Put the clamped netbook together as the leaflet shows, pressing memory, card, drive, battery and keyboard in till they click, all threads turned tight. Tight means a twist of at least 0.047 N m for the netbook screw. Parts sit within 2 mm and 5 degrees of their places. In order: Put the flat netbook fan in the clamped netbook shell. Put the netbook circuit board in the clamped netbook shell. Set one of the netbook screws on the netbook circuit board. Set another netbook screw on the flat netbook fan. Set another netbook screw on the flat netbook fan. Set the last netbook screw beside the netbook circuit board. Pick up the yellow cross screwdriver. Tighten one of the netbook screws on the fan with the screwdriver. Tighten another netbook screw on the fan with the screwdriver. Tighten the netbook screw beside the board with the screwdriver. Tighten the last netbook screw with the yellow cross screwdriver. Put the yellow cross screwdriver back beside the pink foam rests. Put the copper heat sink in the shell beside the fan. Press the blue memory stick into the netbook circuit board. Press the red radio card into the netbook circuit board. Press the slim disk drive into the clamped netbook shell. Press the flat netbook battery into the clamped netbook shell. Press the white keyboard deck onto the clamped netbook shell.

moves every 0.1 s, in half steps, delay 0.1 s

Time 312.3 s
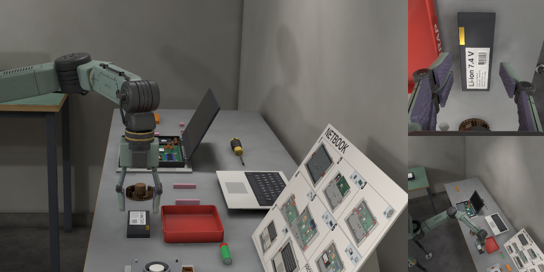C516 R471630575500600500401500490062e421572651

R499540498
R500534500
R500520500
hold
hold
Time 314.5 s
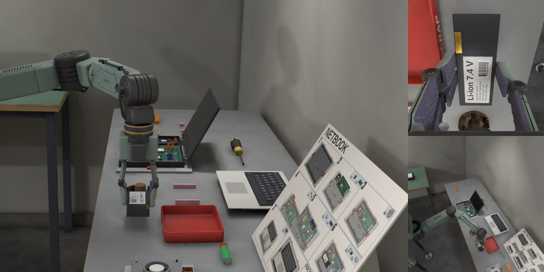C516 R470625579501600500401501490049e420570654

R487496613e460494592
R485500624e452500598
R483500628e446502596
R484498625e443500585
R483498628e438502581
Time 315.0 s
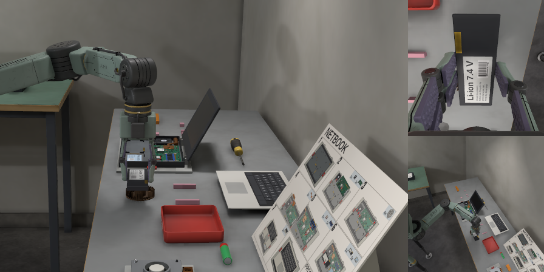C516 R466623609501600499401501490049e408568678

R485498624e436506575
R484500629e434506569
R484500629e432504563
R483498628e434504555
R484498625e436506548
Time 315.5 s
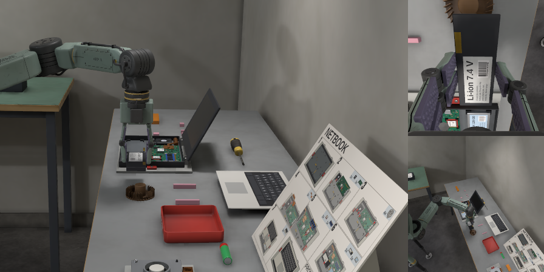C516 R462623643500600499401500490049e391569698

R485500624e437506543
R485498624e441508538
R483498628e443510534
R485498627e448508527
R485500624e452506522
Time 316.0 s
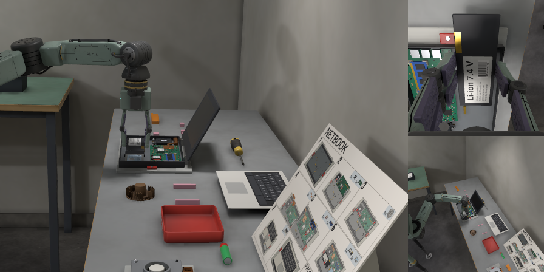C516 R458622677500600499401500490049e374571710

R485500627e458504518
R486500614e468504513
R488500600e477504509
R490502579e485504506
R494506556e491508504
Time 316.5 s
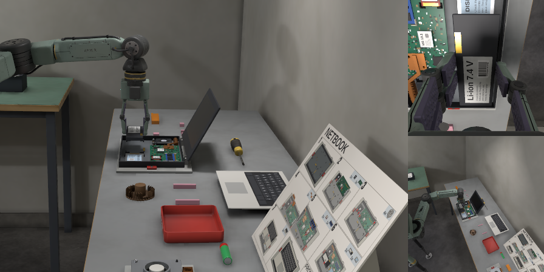C516 R454623708500600499401500490049e364573714

R496518535e495508503
R498528518
R500522507
hold
hold
